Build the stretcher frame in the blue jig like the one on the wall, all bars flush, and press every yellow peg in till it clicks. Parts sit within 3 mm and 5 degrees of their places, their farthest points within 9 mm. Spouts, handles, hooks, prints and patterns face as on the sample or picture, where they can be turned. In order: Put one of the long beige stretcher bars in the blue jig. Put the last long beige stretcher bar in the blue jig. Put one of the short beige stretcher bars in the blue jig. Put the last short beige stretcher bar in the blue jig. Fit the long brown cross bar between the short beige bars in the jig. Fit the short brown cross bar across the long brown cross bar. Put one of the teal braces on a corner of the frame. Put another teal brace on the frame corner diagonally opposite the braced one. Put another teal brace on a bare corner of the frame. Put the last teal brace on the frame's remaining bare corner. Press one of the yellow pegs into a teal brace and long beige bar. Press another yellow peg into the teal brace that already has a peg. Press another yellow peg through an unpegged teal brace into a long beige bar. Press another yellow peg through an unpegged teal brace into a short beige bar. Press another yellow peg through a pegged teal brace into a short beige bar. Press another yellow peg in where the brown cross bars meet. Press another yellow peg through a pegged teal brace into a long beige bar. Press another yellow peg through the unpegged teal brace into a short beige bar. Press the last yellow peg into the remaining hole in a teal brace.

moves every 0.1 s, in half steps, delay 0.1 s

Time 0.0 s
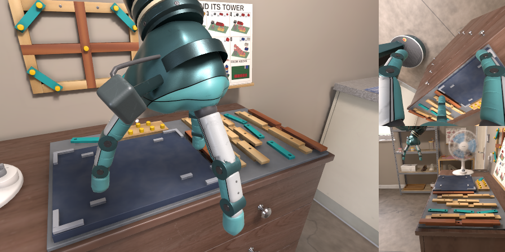C527 R496547302500600500436500577148t500416653i573542653m427542653e551483318

hold
R497502506499500503500t500506500i495497500m505497500
R491506519500498507500t500512500i490494500m510494500
R482512536498494513500t500511500i490494500m510494500
R474516555500492519500t500509500i491495500m509495500
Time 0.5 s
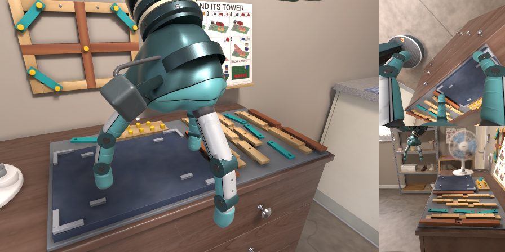C527 R495548304497600500435498576134t500425653i565538653m435538653e551485319

R468520575500490523500t500506500i491495500m509495500
R464524589500486528500t500505500i491495500m509495500
R466524599502484531500t500505500i491495500m509495500
R470522606505484532500t500507500i491495500m509495500
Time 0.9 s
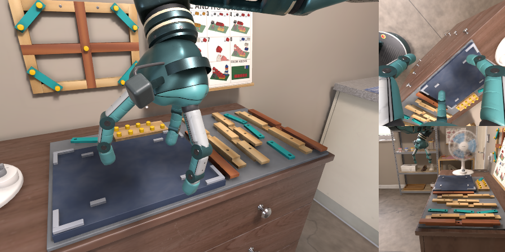C527 R488552321479598498430486570112t500433653i555532653m445532653e553489327

R478520608508482530500t500508500i491495500m509495500
R484518610510480529500t500508500i490494500m510494500
R493518611512478528500t500508500i490494500m510494500
R501516611514478527500t500508500i490494500m510494500
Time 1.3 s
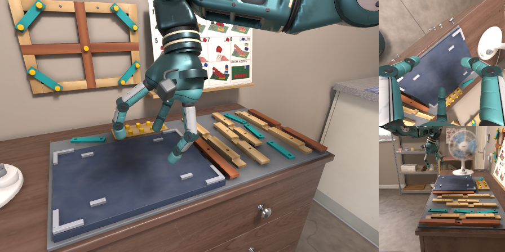C527 R483557344459591499426467559089t500442653i544525653m456525653e557496337

R510516611515478526500t500508500i490494500m510494500
R517514611516476523500t500509500i490494500m510494500
R526512608518476519500t500512500i495497500m505497500
R534512605522476517500t500512500i496498500m504498500
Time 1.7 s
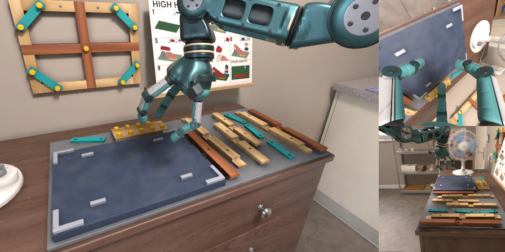C527 R485559367443582500425449542064t500453653i532518653m468518653e565504348

R544514602523474515500t500505499i498499499m502499499
R551514598522474513500t500510497i485491495m515491495
R559514595522474510500t500504500i499499500m501499500
R566514591524474505500t500506499i494496498m506496498
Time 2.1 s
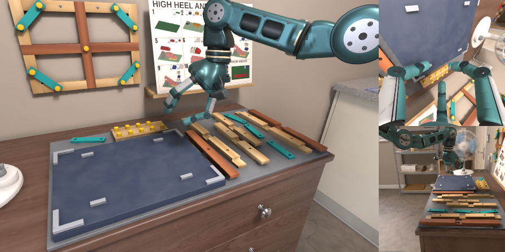C527 R495562388435576501425436519044t500465651i524514651m476514651e574512356

R573514585524474502500t500500501i506504502m494504502
R578516577523474500500
R584518571522474498500
R586516567522476494500
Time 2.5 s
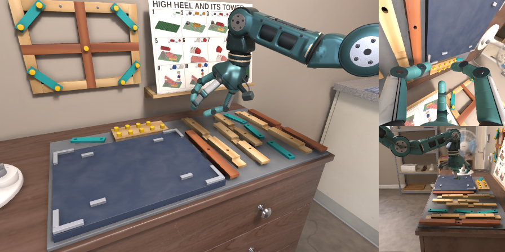C527 R510565405434575501425434493048t500466652i528516652m472516652e584518361

R590518563521476492500
R595518558520476491500
R595516551518478487500
R599516546519478484500
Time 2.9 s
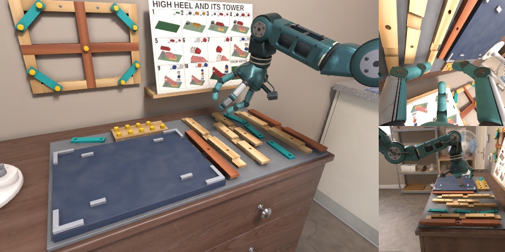C527 R530569418438579501425441471050t500466652i529517652m471517652e594524364

R601516540518478483500
R603516537515480482500
R604514531514482480500
R607514527511482479500
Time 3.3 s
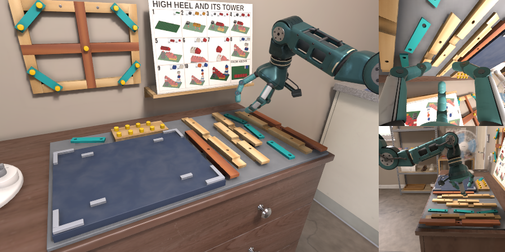C527 R552572426448586502424455453050t500466652i529517652m471517652e603528364

R607514523511482479500
R608512518510482478500
R608510513509484476500
R608508510506484475500
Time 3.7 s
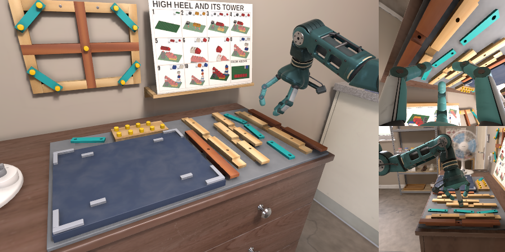C527 R575575431462592502425471440050t500466652i529517652m471517652e612533362

R610508505505486474500
R609504500503486473500
R607502497503486473500
R605500493500488472500
